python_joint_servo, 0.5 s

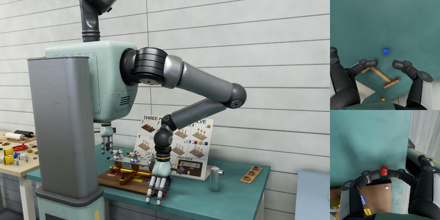R joints 67 44 -124 135 -62 -42 -5, 188 -199 15, -8 0 -100, -100 1 8, 12, tips 0 -17 129, 23 80 144, 0 12 130, -23 86 141. L joints 91 49 -125 95 -56 2 -8, 486 322 55, -6 -5 -100, 79 60 -8, 29, tips 0 25 129, 23 -102 130, 0 -22 130, -23 -102 129. Torso joints 824. Base. Camera -732 -697 545, 88 45 -17, 45 -89 -4
right.servo_j([1.161, 0.764, -2.169, 2.349, -1.086, -0.735, -0.092])
right.gripper.move(0.012)
right.move_thumb(0.000, -0.017, 0.129)
right.move_index(0.023, 0.080, 0.144)
right.move_middle(0.000, 0.012, 0.130)
right.move_ring(-0.023, 0.086, 0.141)
left.servo_j([1.592, 0.854, -2.188, 1.659, -0.977, 0.039, -0.133])
left.gripper.move(0.029)
left.move_thumb(0.000, 0.025, 0.129)
left.move_index(0.023, -0.102, 0.130)
left.move_middle(0.000, -0.022, 0.130)
left.move_ring(-0.023, -0.102, 0.129)
torso.move(0.824)
base.move(0.000, 0.000, 0.000)

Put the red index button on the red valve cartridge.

right.servo_j([1.209, 0.759, -2.154, 2.420, -1.163, -0.707, 0.007])
right.gripper.move(0.000)
right.move_thumb(0.000, -0.016, 0.127)
right.move_index(0.023, 0.088, 0.140)
right.move_middle(0.000, 0.009, 0.129)
right.move_ring(-0.023, 0.089, 0.139)
left.move_thumb(0.000, 0.025, 0.128)
left.move_index(0.023, -0.102, 0.129)
